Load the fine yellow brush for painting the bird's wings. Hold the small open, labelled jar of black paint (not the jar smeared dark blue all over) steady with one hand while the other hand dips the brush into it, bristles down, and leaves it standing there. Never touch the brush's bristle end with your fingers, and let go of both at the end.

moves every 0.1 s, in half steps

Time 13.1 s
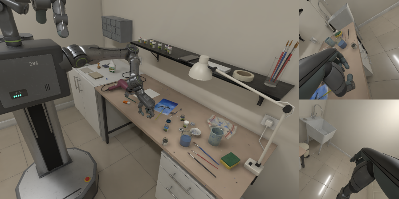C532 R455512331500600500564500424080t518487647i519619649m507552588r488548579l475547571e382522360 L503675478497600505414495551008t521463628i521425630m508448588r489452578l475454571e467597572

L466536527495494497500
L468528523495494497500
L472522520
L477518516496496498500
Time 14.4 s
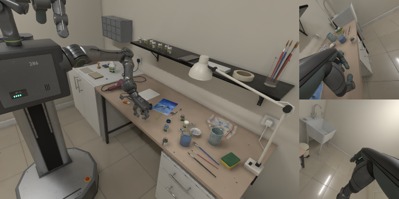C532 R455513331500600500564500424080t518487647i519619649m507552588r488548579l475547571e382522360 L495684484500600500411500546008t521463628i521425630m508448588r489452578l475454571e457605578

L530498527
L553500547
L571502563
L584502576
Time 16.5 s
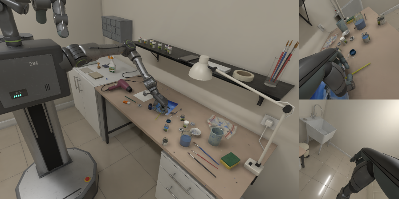C532 R455513331500600500564500424080t518487647i519619649m507552588r488548579l475547571e382522360 L531695515500600500411500546008t521463628i521425630m508448588r489452578l475454571e461590578

L501510502
L501510502
L500510503500502500500
L501510502
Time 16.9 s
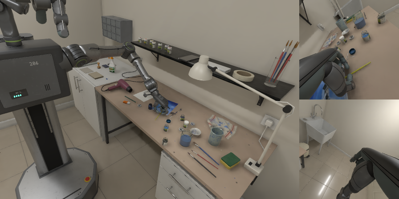C532 R455512331500600500564500424080t518487647i519619649m507552588r488548579l475547571e382522360 L532697515500600500411500546008t521463628i521425630m508448588r489452578l475454571e460594578

L500510500
L498512501
L498512501
L496512501
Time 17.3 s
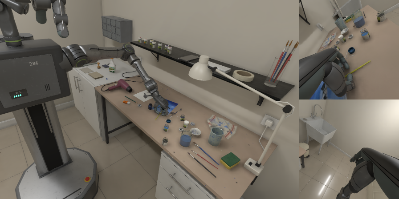C532 R455513331500600500564500424080t518487647i519619649m507552588r488548579l475547571e382522360 L532699515500600500412500547008t521463628i521425630m508448588r489452578l475454571e459598579

L497512500
L496496501
hold
hold
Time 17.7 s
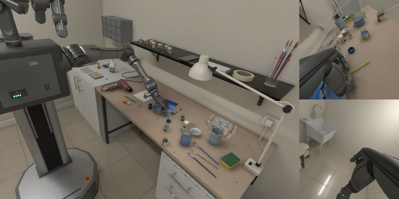C532 R454513331500600500564500423080t518487647i519619649m507552588r488548579l475547571e382522360 L533699515500600500412500547008t521463628i521426629m508448588r489452578l475454571e458599579

hold
hold
Li499499501
Lt500499500i500502501
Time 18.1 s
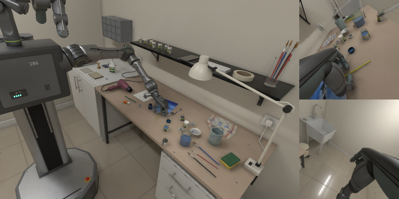C532 R454512331500600500564500424080t518487647i519619649m507552588r488548579l475547571e382522360 L532699515500600500412500547008t521462628i521426630m508448588r489452578l475454571e459599579

Lt500496500i501505501
Li501505500
Lt500496500i501505500
Lt500497500i500505500
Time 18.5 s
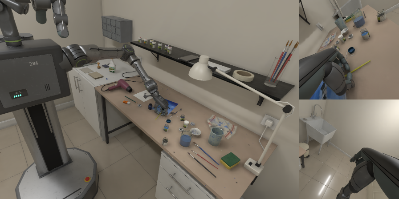C532 R455513331500600500564500424080t518487647i519619649m507552588r488548579l475547571e382522360 L533699515500600500412500547001t521458628i522432630m508448588r489452578l475454571e459599579

Lt500497500i500505500
Lt500497499i500505500
Lt500496499i501505500
Lt500496500
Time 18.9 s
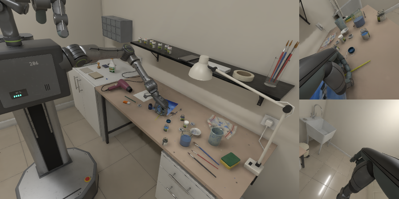C532 R455513331500600500564500424080t518487647i519619649m507552588r488548579l475547571e382522360 L533699515500600500412500547000t521455628i522437630m508448588r489452578l475454571e459599579

Lt500501500i500501500
Lt500498498i500502498m500500499r500500499l500500498
Lt500497498i500503498m500500496r500500496l500500497
Li500504498l501500497
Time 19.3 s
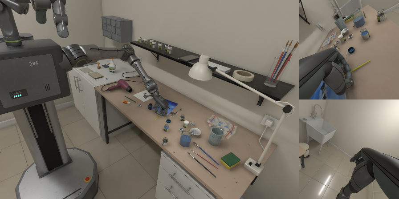C532 R455513331500600500564500424080t518487647i519619649m507552588r488548579l475547571e382522360 L532699515500600500412500547000t521455628i522437630m508448585r489452576l475454569e459599579

Lm500500496r500500496l501499497
Lm500500496r500500497l501499497
Lm500500496r499500497l500500497
Lm500500496r499500497l500500497
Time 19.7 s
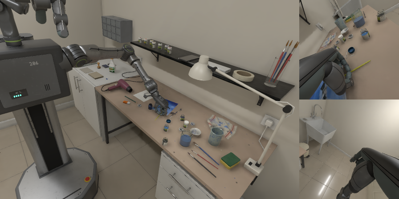C532 R455513331500600500564500424080t518487647i519619649m507552588r488548579l475547571e382522360 L532699515500600500412500547000t521455628i522438630m508448580r488452572l475453565e459599579

hold
Lm500499497r500499498l500499498
hold
Rt500504501i499501500 Lt501496498i501504498r500498498l500499499
R498508501503498498500t500508501i499497500 L497490500t501494497i501505497m500500499l500499499
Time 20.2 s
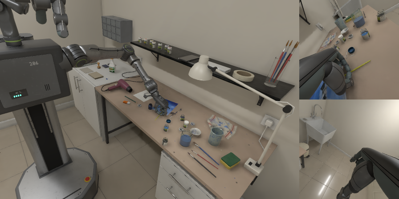C532 R455513331500600500564500424078t518490648i518619649m507552588r488548579l475547571e382522360 L532699515500600500412500547000t521455628i522438630m508447577r488451569l474452563e459599579

R501518502507498497500t500510501i500494500 L498478497m500500498r500499498l500499498
R506530501515496493500t500510500i500491500 L495458484497500500500i501506497r500499498
R510540497518494491500t500510500i500491500 L492438468494498502500l500499499
R515550493523492487500t500510500i500490500 L491422443490498503500r499499499
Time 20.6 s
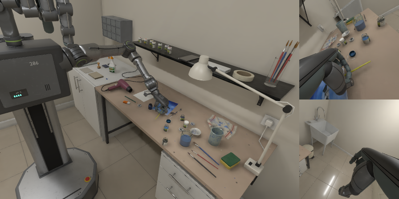C532 R457518332503600507566503425059t518503648i518607650m507552588r488548579l475547571e382527356 L532693512499600498412500547000t521455628i522438630m508447575r488450567l474450561e461591578

R520560489526490487500t500510499i500490497 L489412422487498506500
R526566487529490485500t500510494i500490492 L485410404485498507500
R530568486530490486500t500511487i500491487 L485414394483498508500
R532568485530490486500t501510483i501492484 L481418387481498508500
